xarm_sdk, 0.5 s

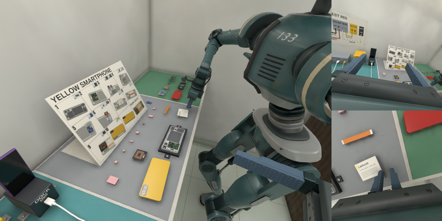R 286 -272 38, 18 -7 -98, -33 -94 0, 19. L 333 427 369, 86 -50 -7, -50 -86 5, 110. Base. Camera 412 519 546, 1 -82 -58, -100 -5 6
right.set_servo_cartesian([285.9, -272.1, 37.9, 179.9, -11.3, -19.2])
right.set_gripper_position(146)
left.set_servo_cartesian([333.3, 426.6, 368.8, 145.9, -85.2, 4.0])
left.set_gripper_position(850)
base.move(0.0, 0.0, 0.0)

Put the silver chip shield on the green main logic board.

right.set_servo_cartesian([336.3, -173.2, 45.1, 179.8, -11.2, -17.7])
right.set_gripper_position(124)
left.set_servo_cartesian([334.0, 426.8, 368.7, 146.0, -85.2, 3.9])
base.move(-0.2, -0.1, 0.0)
